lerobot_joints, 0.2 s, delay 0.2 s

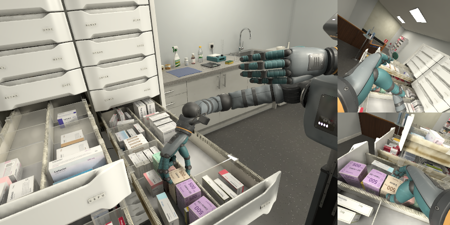R joints 67 48 -53 82 -111 61 -145, 593 -198 90, 6 38 -92, 100 -2 5, 53, tips 15 14 124, 24 83 125, 6 82 125, -10 40 63, -21 39 57. L joints 87 13 -38 124 37 -87 126, 397 -95 443, 26 -95 -15, -96 -24 -15, 96, tips 15 12 123, 21 -106 124, 4 -106 125, -13 -107 122, -28 -104 102. Torso joints 785. Camera 817 248 561, -39 -81 -43, -88 47 -10
{"right_j1.pos": 66.9, "right_j2.pos": 47.6, "right_j3.pos": -53.0, "right_j4.pos": 81.7, "right_j5.pos": -110.9, "right_j6.pos": 61.2, "right_j7.pos": -145.0, "right_grip.pos": 55, "right_thumb_x.pos": 15.4, "right_thumb_y.pos": 14.2, "right_thumb_z.pos": 124.3, "right_index_x.pos": 23.7, "right_index_y.pos": 82.5, "right_index_z.pos": 125.0, "right_middle_x.pos": 6.2, "right_middle_y.pos": 81.6, "right_middle_z.pos": 124.7, "right_ring_x.pos": -9.7, "right_ring_y.pos": 39.8, "right_ring_z.pos": 63.0, "right_little_x.pos": -20.9, "right_little_y.pos": 39.3, "right_little_z.pos": 57.0, "left_j1.pos": 87.4, "left_j2.pos": 12.9, "left_j3.pos": -38.3, "left_j4.pos": 124.1, "left_j5.pos": 37.4, "left_j6.pos": -87.0, "left_j7.pos": 125.7, "left_grip.pos": 100, "left_thumb_x.pos": 15.0, "left_thumb_y.pos": 12.0, "left_thumb_z.pos": 123.1, "left_index_x.pos": 21.1, "left_index_y.pos": -105.6, "left_index_z.pos": 124.2, "left_middle_x.pos": 4.0, "left_middle_y.pos": -106.2, "left_middle_z.pos": 125.3, "left_ring_x.pos": -12.6, "left_ring_y.pos": -106.9, "left_ring_z.pos": 121.5, "left_little_x.pos": -28.2, "left_little_y.pos": -104.4, "left_little_z.pos": 102.2, "t1.pos": 785.3}

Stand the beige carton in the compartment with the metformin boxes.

{"right_j1.pos": 68.0, "right_j2.pos": 47.5, "right_j3.pos": -52.8, "right_j4.pos": 81.6, "right_j5.pos": -110.5, "right_j6.pos": 62.3, "right_j7.pos": -145.0, "right_grip.pos": 39, "right_thumb_x.pos": 15.8, "right_thumb_y.pos": 21.7, "right_thumb_z.pos": 123.5, "right_index_x.pos": 23.3, "right_index_y.pos": 77.5, "right_index_z.pos": 124.6, "right_middle_x.pos": 6.2, "right_middle_y.pos": 76.7, "right_middle_z.pos": 123.9, "right_ring_x.pos": -9.5, "right_ring_y.pos": 39.7, "right_ring_z.pos": 58.2, "right_little_x.pos": -20.5, "right_little_y.pos": 39.3, "right_little_z.pos": 53.2, "left_j1.pos": 87.4, "left_j2.pos": 12.9, "left_j3.pos": -38.3, "left_j4.pos": 124.1, "left_j5.pos": 37.4, "left_j6.pos": -87.1, "left_j7.pos": 125.8, "left_grip.pos": 100, "left_thumb_x.pos": 15.0, "left_thumb_y.pos": 12.0, "left_thumb_z.pos": 123.1, "left_index_x.pos": 21.1, "left_index_y.pos": -105.6, "left_index_z.pos": 124.2, "left_middle_x.pos": 4.0, "left_middle_y.pos": -106.2, "left_middle_z.pos": 125.3, "left_ring_x.pos": -12.6, "left_ring_y.pos": -106.9, "left_ring_z.pos": 121.5, "left_little_x.pos": -28.2, "left_little_y.pos": -104.4, "left_little_z.pos": 102.2, "t1.pos": 785.4}
